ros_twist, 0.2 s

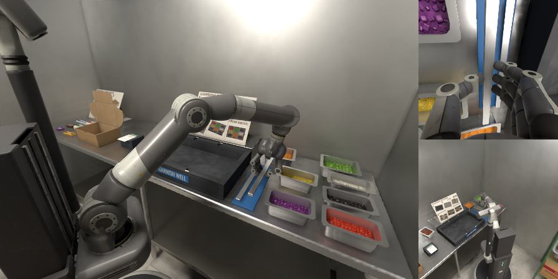R 704 -7 87, -10 16 -98, -50 85 19, 15, tips 0 -20 175, 30 18 177, 0 18 178, -30 18 178. Base. Camera 126 -530 572, 44 80 -40, 88 -48 1

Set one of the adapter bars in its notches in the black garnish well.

twist: {linear: {x: -0.045, y: 0.071, z: 0.146}, angular: {x: 0.00, y: 0.00, z: 0.00}}
gripper: {position: 0.001}
thumb: {thumb_x: 0.000, thumb_y: 0.000, thumb_z: 0.000}
index: {index_x: 0.000, index_y: 0.000, index_z: 0.000}
middle: {middle_x: 0.000, middle_y: 0.000, middle_z: 0.000}
ring: {ring_x: 0.000, ring_y: 0.000, ring_z: 0.000}
cmd_vel: {linear: {x: 0.000, y: 0.000}, angular: {z: 0.00}}
